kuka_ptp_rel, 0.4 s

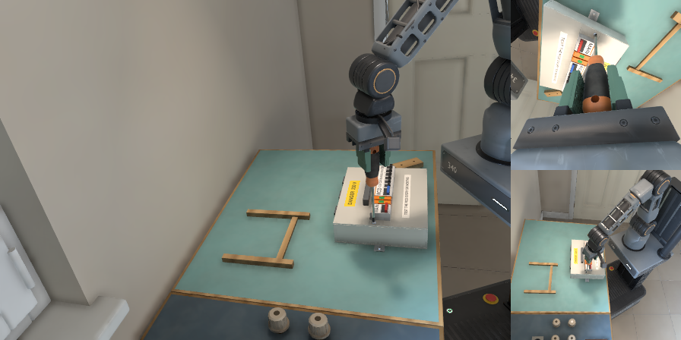R joints -6 9 124 -4 48 -86, 416 26 227, 1 -6 -100, 100 9 0, 31. Torso joints 547. Base. Camera 755 797 703, -10 -87 -49, -97 20 -16

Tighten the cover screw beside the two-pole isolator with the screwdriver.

PTP_REL {A1 0.28, A2 0.82, A3 -1.10, A4 0.56, A5 1.39, A6 14.86}
GRIP(22.0)
